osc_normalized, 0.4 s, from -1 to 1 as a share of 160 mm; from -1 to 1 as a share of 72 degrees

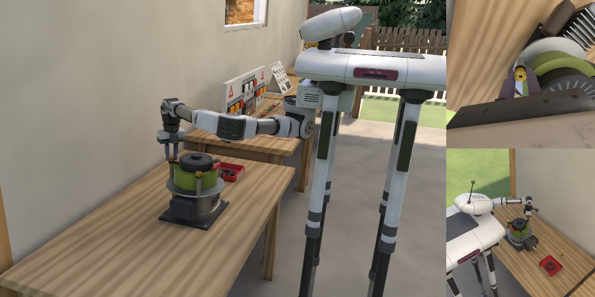R 736 137 233, 1 -1 -100, -70 -72 0, 23. Base. Camera -17 1576 850, 32 -89 -33, -94 -35 3

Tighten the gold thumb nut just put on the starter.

[-0.001, 0.000, -0.002, 0.010, 0.001, -0.700, 0.78, 0.000, 0.000, 0.000]
